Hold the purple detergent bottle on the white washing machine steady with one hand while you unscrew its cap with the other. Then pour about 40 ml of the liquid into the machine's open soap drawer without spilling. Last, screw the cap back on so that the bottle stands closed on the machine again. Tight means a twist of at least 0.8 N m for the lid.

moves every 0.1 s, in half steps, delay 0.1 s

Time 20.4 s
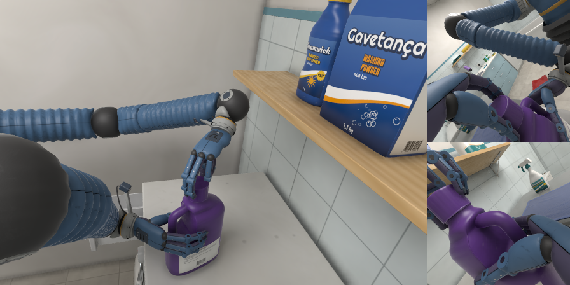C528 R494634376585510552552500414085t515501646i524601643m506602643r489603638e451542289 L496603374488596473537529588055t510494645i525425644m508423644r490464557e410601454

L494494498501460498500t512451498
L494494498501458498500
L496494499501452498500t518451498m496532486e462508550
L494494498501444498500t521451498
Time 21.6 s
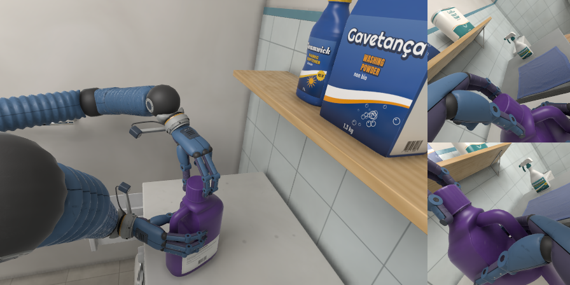C528 R494634376585510552553500415084t516503647i524601643m505603643r489604638e451542289 L496603374522596481427529562055t525492646i522422644m505423644r490464557e387594483

L495494490503418499500t499453497m500529489
L495494490503414499500t497453497
L496492488502410501500t496454497
L498492489502410501500t494454497m502528489e571476422
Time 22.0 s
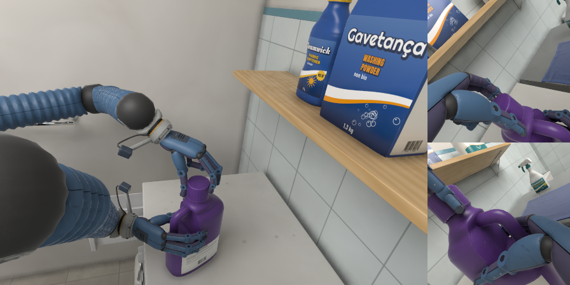C528 R494634376585510552552500415084t516503647i524601643m505603643r489604638e451542289 L496603374529596496405530511054t527492646i522422644m504424644r490464557e392589479

L499492491502424501500t494454497e563478426
L498492493502442501500t493453497e546482441
L499492497502466501500e527488463
L498492499502486501500t495453497i498534489m500530488
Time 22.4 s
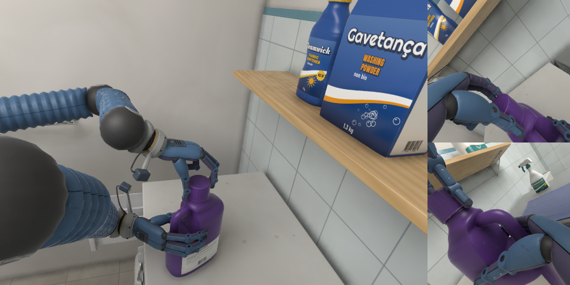C528 R494634376585510552552500415084t515503647i524600643m506603643r489604638e451542289 L496603373527596512413530460055t521492646i523422644m505423644r490464557e404585465

hold
hold
L496490499
hold
